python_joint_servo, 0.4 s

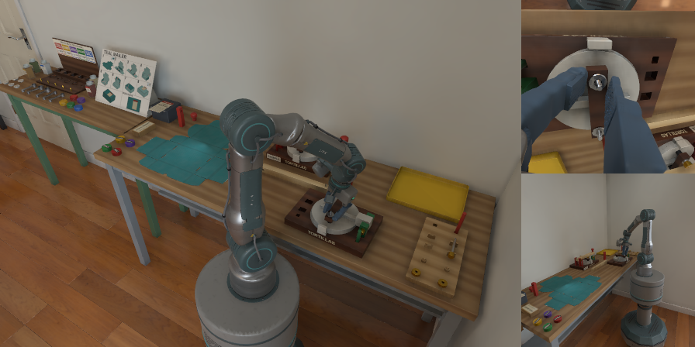R joints 26 -5 133 15 56 -25, 336 -91 103, 5 21 -98, 17 96 22, 28. Torso joints 62. Base. Camera -508 -497 987, 60 50 -62, 63 -78 -2
arm.servo_j([0.455, -0.082, 2.317, 0.258, 0.972, -0.434])
arm.gripper.move(0.028)
torso.move(0.062)
base.move(0.000, 0.000, 0.000)

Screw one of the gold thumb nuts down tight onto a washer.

arm.servo_j([0.458, -0.098, 2.293, 0.251, 1.013, -0.429])
